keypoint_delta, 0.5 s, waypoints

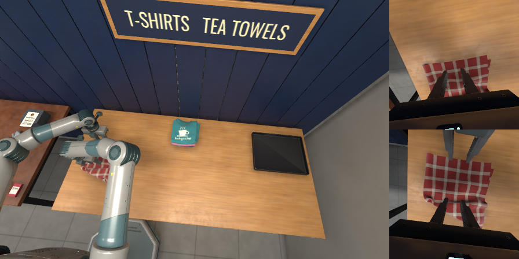R -564 1073 332, 0 100 7, 99 1 -10, 39. L -553 1089 471, -3 99 -12, 100 2 -9, 41. Base. Camera 1970, 3 88 47, 100 -4 0

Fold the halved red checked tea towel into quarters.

R667498491496498500496500500 L608518505495500492495498492 B500500500
